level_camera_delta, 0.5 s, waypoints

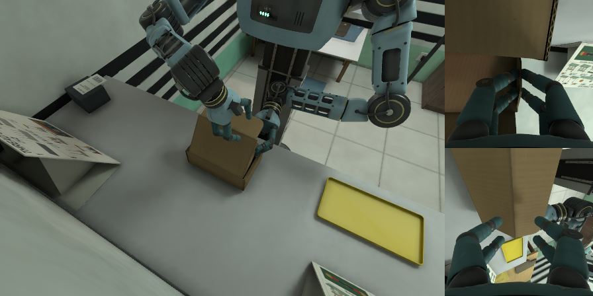R 36 437 380, 39 90 20, 47 -39 80, 49, tips 19 -33 131, 19 32 131, -19 33 131, -19 -33 131. L 95 533 364, -41 19 -89, 91 8 -40, 0, tips 18 8 130, 19 -5 130, -19 -7 131, -19 6 130. Base. Camera 653, -1 82 57, 100 1 0

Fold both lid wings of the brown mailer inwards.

R505500500502497500501t500499500i500501500m500500500r500500500 L499500501500500500500t500479489i500530478m500530480r500469478 B500500500
